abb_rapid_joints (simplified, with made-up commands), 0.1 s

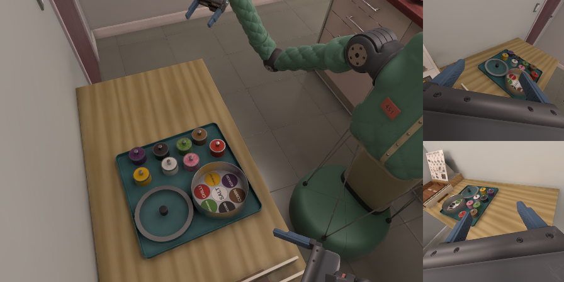R joints 4 48 54 120 -86 88 -17, 532 -660 310, 83 44 -34, 47 -88 -1, 90. L joints 61 52 -38 115 -91 51 -6, 791 174 340, 52 -79 -33, -84 -54 -3, 110. Torso joints 541. Camera 950 249 950, -26 -51 -82, -89 46 -1
T_ROB_R: MoveAbsJ [3.5,48.2,54.0,119.6,-86.5,88.0,-17.1], v10, fine, tool0;
T_ROB_R: g_MoveTo 90.0;
T_ROB_L: MoveAbsJ [61.2,52.2,-38.1,114.6,-90.6,51.4,-6.4], v10, fine, tool0;
T_ROB_L: g_MoveTo 110.0;
Set_torso [540.5];

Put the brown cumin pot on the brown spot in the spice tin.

T_ROB_R: MoveAbsJ [2.4,50.1,50.0,122.3,-91.6,86.5,-10.9], v200, fine, tool0;
T_ROB_R: g_MoveTo 81.0;
